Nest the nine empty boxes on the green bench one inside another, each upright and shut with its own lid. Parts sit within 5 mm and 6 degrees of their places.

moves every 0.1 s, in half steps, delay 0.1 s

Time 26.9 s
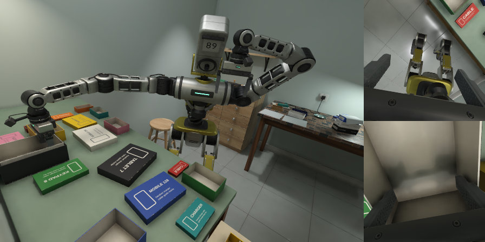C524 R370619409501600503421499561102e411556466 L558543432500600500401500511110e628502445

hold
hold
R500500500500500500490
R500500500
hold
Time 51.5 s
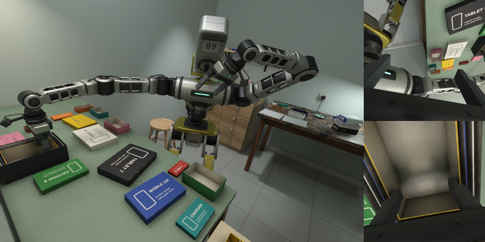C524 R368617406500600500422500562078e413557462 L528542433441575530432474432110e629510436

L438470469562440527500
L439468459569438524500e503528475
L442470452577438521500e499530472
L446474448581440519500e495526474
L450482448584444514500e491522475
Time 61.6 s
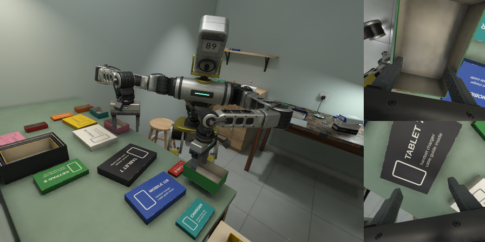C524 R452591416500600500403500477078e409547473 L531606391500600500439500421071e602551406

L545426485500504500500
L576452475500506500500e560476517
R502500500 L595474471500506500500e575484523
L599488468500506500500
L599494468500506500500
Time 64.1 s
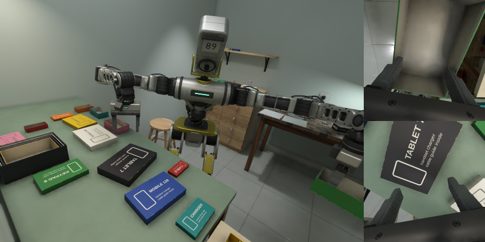C524 R452591416500600500403500477078e409547473 L633587357500600500422500437071e643547427

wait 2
B499500500
B497500500
B496500500
B496500500
B495500500
B494500500
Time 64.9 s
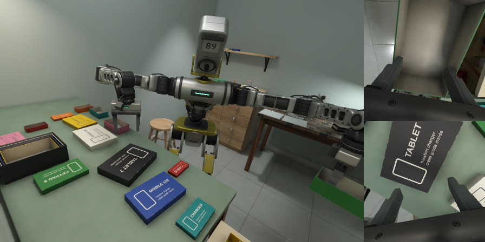C524 R452591417500600500403500477078e410547475 L633588359500600500422500437071e643547429

B493500500
B492500500
B491500500
B491500500
B491500500
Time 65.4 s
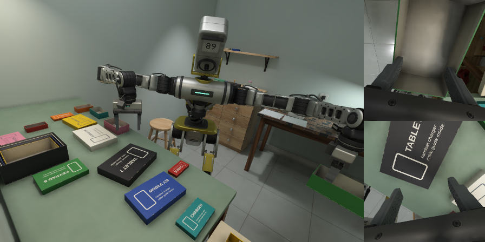C524 R453591422500600500403500477078e410547479 L634587363500600500422500437071e643547433

B490500500
B489500500
B489500500
B489500500
B489500500
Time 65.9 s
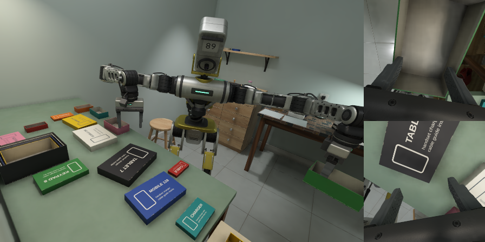C524 R453591427500600500403500477078e411547485 L634587368500600500422500437071e644547439

B489500500
B490500500
B490500500
B490500500
B490500500
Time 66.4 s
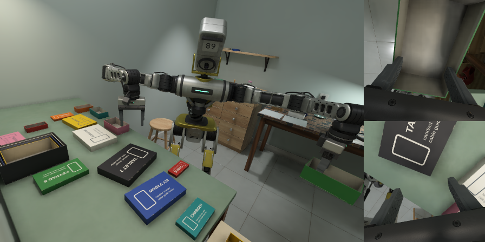C524 R454591433500600500403500477078e411547491 L635588374500600500422500437071e645547444

B491500500
B491500500
B492500500
B493500500
B494500500
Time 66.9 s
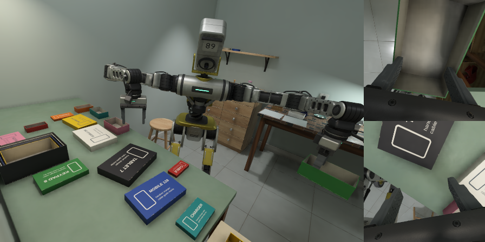C524 R455591438500600500403500477078e412547495 L636587379500600500422500437071e645547449

B494500500
B495500500
B496500500
hold
hold
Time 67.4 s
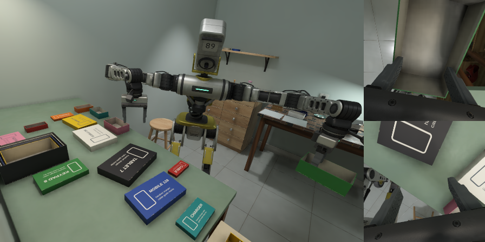C524 R455591440500600500403500477078e412547497 L636587381500600500422500437071e645547451

hold
B499500500
B497500500
B496500500
B496500500
B495500500
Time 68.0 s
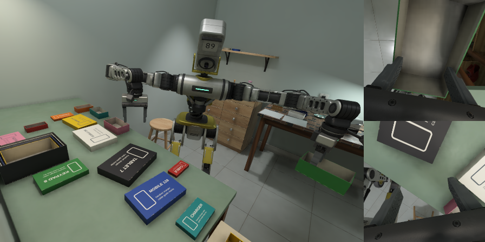C524 R455591441500600500403500477078e412547499 L636587382500600500422500437071e646547453

B494500500
B493500500
B492500500
B491500500
B490500500
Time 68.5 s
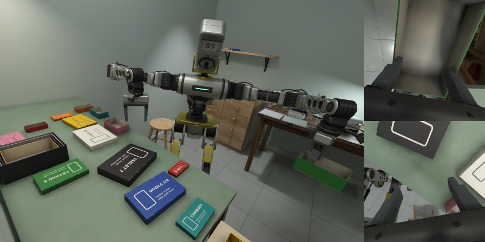C524 R455591445500600500403500477078e413547501 L637588386500600500422500437071e646547455

B490500500
B490500500
B489500500
B489500500
B489500500
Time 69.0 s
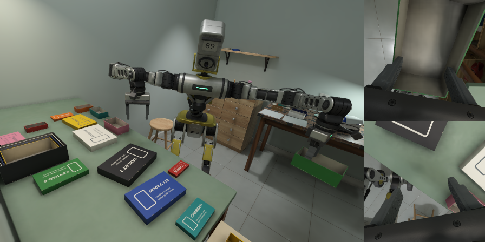C524 R456591451500600500403500477078e414547508 L637587392500600500422500437071e647547462

B490500500
B490500500
B490500500
B490500500
B491500500
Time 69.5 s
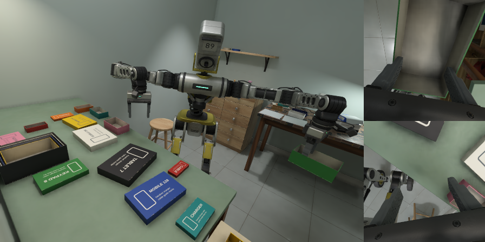C524 R457591456500600500403500477078e414547514 L638587397500600500422500437071e647547468

B493500500
B494500500
B494500500
B495500500
B496500500
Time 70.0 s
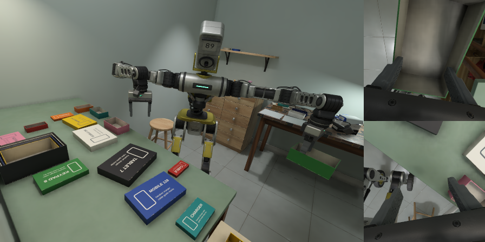C524 R457591460500600500403500477078e415547517 L638587401500600500422500437071e648547471

hold
B499500500
B499500498
B499500493
B500500485
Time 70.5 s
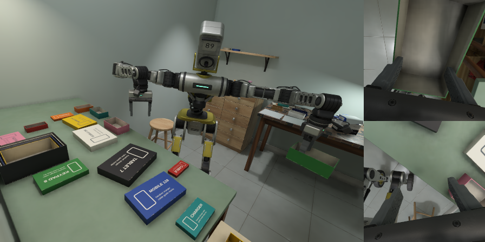C524 R457591461500600500403500478078e414547519 L637588401500600500422500437071e647547471

B500500477
R498500500 L498500498 B500500469
B500500462
B500500454
L498500500 B500500448
